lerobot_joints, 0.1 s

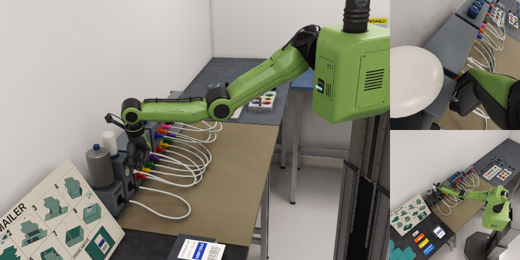R joints 53 14 43 -99 118, 652 -316 983, 33 35 -88, -54 -69 -48, 13, tips 14 34 123, 24 62 125, 6 61 125, -10 41 63. Torso joints 829. Base. Camera 777 952 1720, -24 -87 -43, -95 30 -6
{"j1.pos": 53.1, "j2.pos": 13.7, "j3.pos": 43.4, "j4.pos": -99.2, "j5.pos": 118.2, "grip.pos": 14, "thumb_x.pos": 13.6, "thumb_y.pos": 33.5, "thumb_z.pos": 123.5, "index_x.pos": 24.4, "index_y.pos": 62.2, "index_z.pos": 125.1, "middle_x.pos": 6.1, "middle_y.pos": 61.4, "middle_z.pos": 124.6, "ring_x.pos": -10.0, "ring_y.pos": 41.3, "ring_z.pos": 62.9, "t1.pos": 828.7, "forward.pos": 0.0, "left.pos": 0.0, "turn_left.pos": 0.0}

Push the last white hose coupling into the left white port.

{"j1.pos": 53.1, "j2.pos": 13.9, "j3.pos": 43.6, "j4.pos": -99.5, "j5.pos": 118.3, "grip.pos": 31, "thumb_x.pos": 16.6, "thumb_y.pos": 23.5, "thumb_z.pos": 124.5, "index_x.pos": 24.2, "index_y.pos": 68.4, "index_z.pos": 124.8, "middle_x.pos": 6.6, "middle_y.pos": 69.2, "middle_z.pos": 124.8, "ring_x.pos": -10.0, "ring_y.pos": 40.1, "ring_z.pos": 66.1, "t1.pos": 828.5, "forward.pos": 0.0, "left.pos": 0.0, "turn_left.pos": 0.0}
